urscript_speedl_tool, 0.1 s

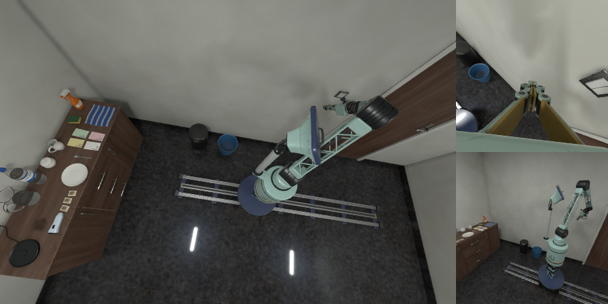R 976 1204 913, -15 81 56, 88 -16 46, 0. Base. Camera 1627, 10 93 36, 99 -10 0

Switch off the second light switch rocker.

speedl(in_tool([-0.010, 0.094, -0.026, -0.12, 0.04, 0.25]), a=5)
rq_move(226)
set_base([0.000, 0.000, 0.00])
